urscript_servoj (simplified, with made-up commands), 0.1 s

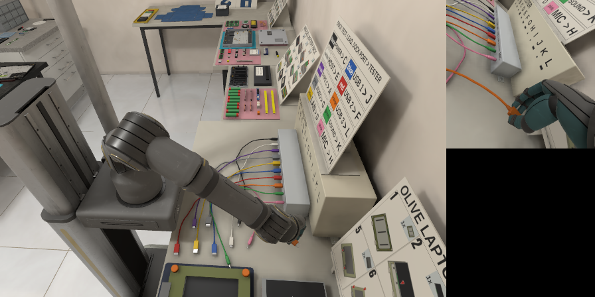R joints 56 45 36 100 22 31 -96, 507 -112 91, 4 -4 -100, 69 72 0, 11, tips 13 27 104, 20 50 105, 5 50 105. Torso joints 586. Base. Camera 386 -504 776, -10 74 -67, 100 8 -5
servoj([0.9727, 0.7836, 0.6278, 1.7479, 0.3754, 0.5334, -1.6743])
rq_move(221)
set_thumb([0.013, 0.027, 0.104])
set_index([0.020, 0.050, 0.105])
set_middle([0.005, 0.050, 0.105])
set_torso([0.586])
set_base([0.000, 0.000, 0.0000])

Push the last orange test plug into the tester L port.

servoj([1.0390, 0.6795, 0.7017, 1.8160, 0.3493, 0.6931, -1.7625])
rq_move(254)
set_thumb([0.015, 0.045, 0.097])
set_index([0.018, 0.041, 0.102])
set_middle([0.005, 0.041, 0.101])
